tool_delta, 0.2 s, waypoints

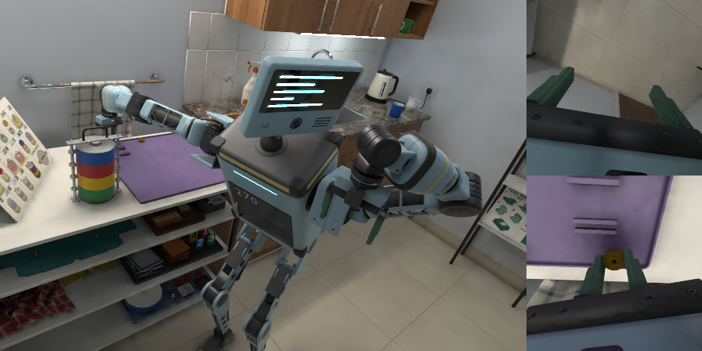R -555 876 1584, 0 100 0, -56 0 -83, 29. L 296 496 684, 0 100 0, 82 0 -58, 110. Base. Camera 921, 10 50 86, 98 -20 0

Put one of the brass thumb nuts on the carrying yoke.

R519512458500500488471 L500501500500500500500 B500500500
